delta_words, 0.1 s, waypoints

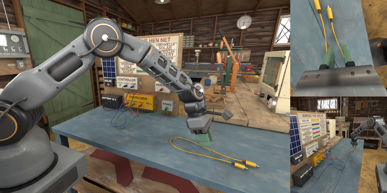R 224 304 450, 31 93 -22, -59 0 -81, 27. Base. Camera 375, 0 28 96, 100 1 0

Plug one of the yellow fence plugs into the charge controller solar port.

R right 74 down 2 near 41 tipaway 0 B500500500
